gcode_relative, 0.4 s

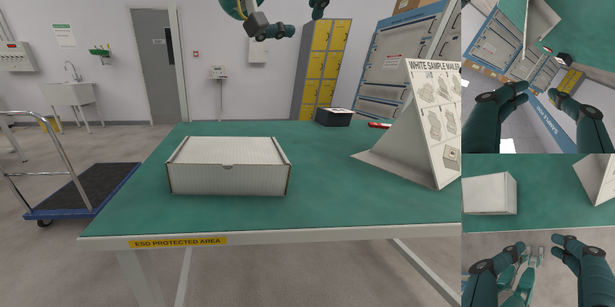R 388 -276 244, 25 20 -95, 4 -98 -20, 40, tips 0 -29 145, 12 29 147, -12 28 147. L 543 -114 317, 52 -82 -22, 64 55 -53, 30, tips 0 24 146, 12 -23 146, -12 -23 147. Base. Head 0 26. Camera 199 0 237, 90 0 -43, 0 -100 0

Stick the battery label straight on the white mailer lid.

T1 G91 G1 X0.0 Y0.0 Z0.0 A0.0 B0.0 C0.0 S40.6
T2 G91 G1 X21.3 Y50.5 Z-23.4 A-12.1 B28.5 C22.2 S30.1
